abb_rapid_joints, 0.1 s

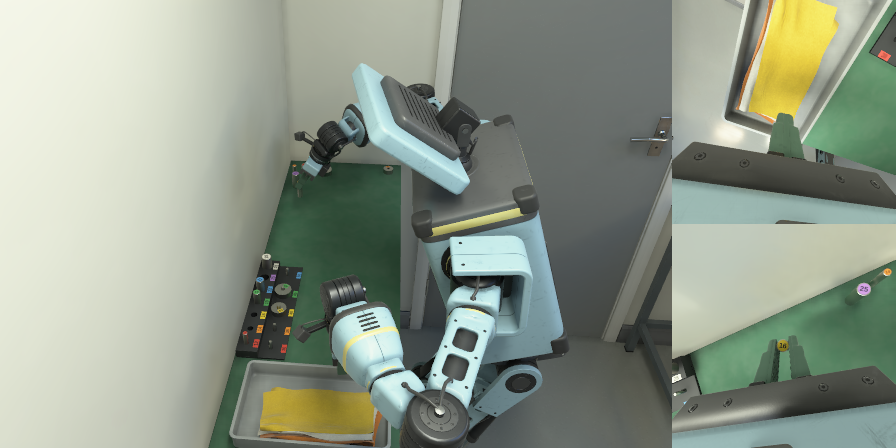R joints 110 80 -96 120 -119 67 -121, 490 -419 129, 49 -11 -86, -21 -98 0, 15. L joints 105 78 -80 142 -87 94 -106, 304 309 153, 0 0 -100, 17 -99 0, 0. Torso joints 456. Base. Camera 244 1122 1148, 7 -79 -60, -100 -9 0
T_ROB_R: MoveAbsJ [109.7,79.6,-95.8,120.2,-119.3,67.2,-120.8], vmax, fine, tool0;
T_ROB_R: g_MoveTo 14.7;
T_ROB_L: MoveAbsJ [105.0,78.3,-80.2,142.3,-87.1,93.6,-106.4], vmax, fine, tool0;
T_ROB_L: g_MoveTo 0.0;
Set_torso [456.2];
Set_base [0.0,0.0,0.0];

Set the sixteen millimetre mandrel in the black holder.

T_ROB_R: MoveAbsJ [108.6,74.3,-94.7,122.7,-121.2,70.3,-114.4], vmax, fine, tool0;
T_ROB_R: g_MoveTo 0.0;
Set_base [-0.1,0.2,0.0];
